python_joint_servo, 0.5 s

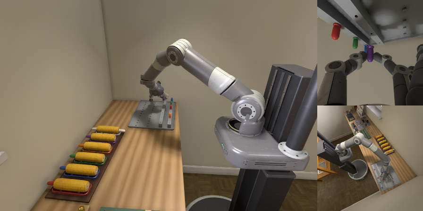R joints 28 55 -23 79 -52 56 4, 431 -608 113, -39 -60 -70, 83 -56 2, 11, tips 0 -18 176, 30 111 168, 0 16 178, -30 111 169. Torso joints 810. Base. Camera 413 692 660, 4 -90 -43, -100 -4 1
arm.servo_j([0.491, 0.963, -0.400, 1.376, -0.910, 0.977, 0.075])
arm.gripper.move(0.011)
arm.move_thumb(0.000, -0.018, 0.176)
arm.move_index(0.030, 0.111, 0.168)
arm.move_middle(0.000, 0.016, 0.178)
arm.move_ring(-0.030, 0.111, 0.169)
torso.move(0.810)
base.move(0.000, 0.000, 0.000)

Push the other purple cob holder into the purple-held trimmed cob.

arm.servo_j([0.395, 0.726, -0.318, 1.643, -0.752, 0.872, 0.330])
arm.gripper.move(0.000)
arm.move_thumb(0.000, -0.009, 0.172)
arm.move_index(0.030, 0.099, 0.175)
arm.move_middle(0.000, 0.001, 0.172)
arm.move_ring(-0.030, 0.106, 0.171)
